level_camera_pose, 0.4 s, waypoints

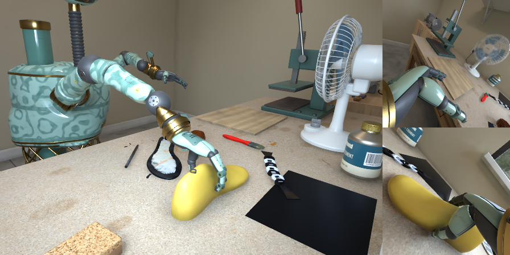R 45 282 469, 18 97 -16, 75 -24 -62, 51, tips 13 8 105, 18 72 105, 3 71 105. L -60 176 1090, 41 30 -86, -86 -19 -48, 81, tips 13 10 103, 18 -89 104, 3 -89 105. Camera 307, 1 32 95, 100 -4 0
R511570367518597484575476438051t500500500i500500500m500500500 L485544522541530414414481452081t500500500i500500500m500500500

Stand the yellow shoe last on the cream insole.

R511566367519597484574476437036t504542486i499469493m500483496 L485544522541529414414481452081
